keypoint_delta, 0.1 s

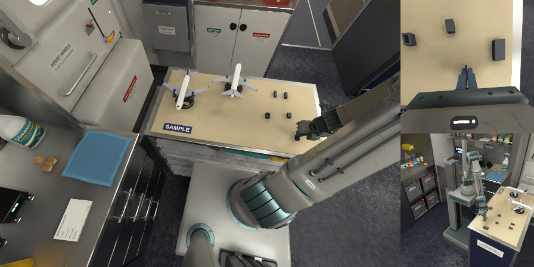R 456 653 335, 4 97 25, 98 0 -18, 2. Base. Camera 689, 0 89 46, 100 0 0

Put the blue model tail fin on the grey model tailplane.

R500494500504500499496500501 B500500500
